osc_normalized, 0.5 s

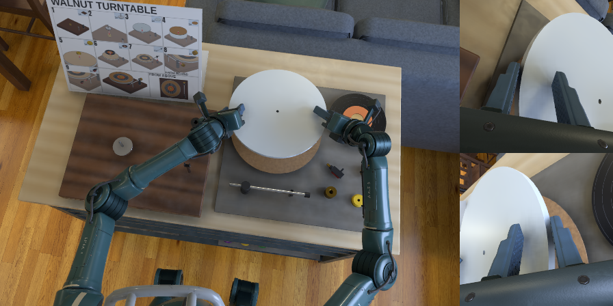R 692 -281 101, 61 50 -61, 8 -81 -58, 32. L 666 -28 99, 70 -26 -66, 11 -88 46, 38. Base. Camera 195 -79 1137, 31 4 -95, 14 -99 0

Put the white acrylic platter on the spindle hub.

[-0.114, 0.462, 0.362, 0.036, -0.053, 0.109, 0.49, -0.231, 0.444, 0.387, 0.032, -0.050, 0.110, 0.33, 0.000, 0.000, 0.000]
